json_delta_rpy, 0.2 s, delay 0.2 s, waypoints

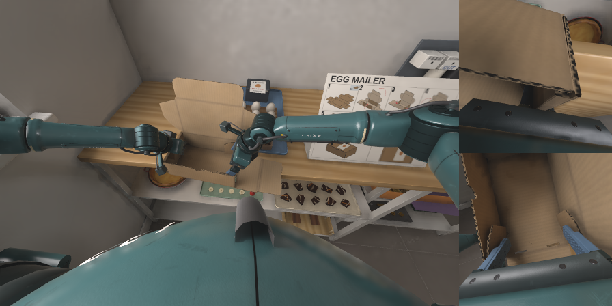R 461 39 883, 15 40 -90, 99 -14 10, 106. L 514 245 868, 57 -7 -82, 13 99 0, 9. Base. Head 6 50. Camera 105 7 1356, 64 7 -77, 10 -99 0

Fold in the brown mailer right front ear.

{"right": {"position": {"x": -3.4, "y": -14.5, "z": -1.0}, "rotation": {"roll": 0.4, "pitch": 0.0, "yaw": 0.0}, "grip": 0.88}, "left": {"position": {"x": -0.5, "y": 0.4, "z": -7.0}, "rotation": {"roll": -0.3, "pitch": 0.0, "yaw": 0.1}, "grip": 0.00}, "base": {"forward": -0.1, "left": -0.1, "turn_left": 0.0}, "head": {"pan": 0.6, "tilt": -0.2}}
